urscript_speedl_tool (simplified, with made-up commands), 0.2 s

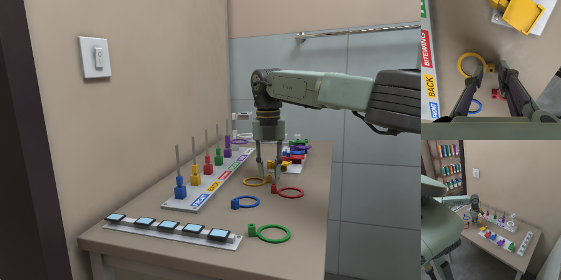R 149 288 829, 1 100 0, 99 0 -15, 30. Base. Camera 324, -1 22 97, 100 5 0

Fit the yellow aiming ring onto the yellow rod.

speedl(in_tool([0.001, 0.001, 0.033, 0.00, 0.00, 0.00]), a=5)
rq_move(255)
set_base([0.000, 0.000, 0.00])
